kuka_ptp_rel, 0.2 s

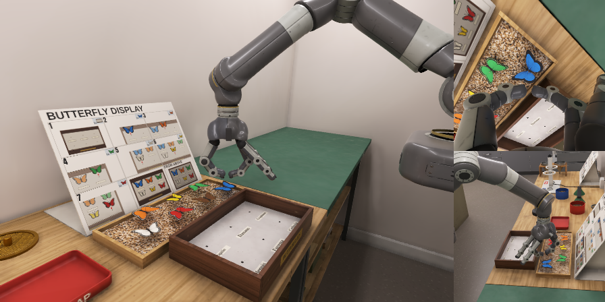R joints 10 49 46 100 153 -62 33, 566 223 880, -3 -2 -100, -77 -64 4, 8, tips 0 -17 157, 30 125 157, 0 14 160, -30 125 157. Torso joints 765. Base. Camera 132 819 1156, 57 -78 -26, -80 -60 5

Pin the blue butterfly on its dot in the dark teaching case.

PTP_REL {A1 1.16, A2 1.37, A3 1.27, A4 -0.24, A5 -1.71, A6 -0.61, A7 0.91}
GRIP(7.8)
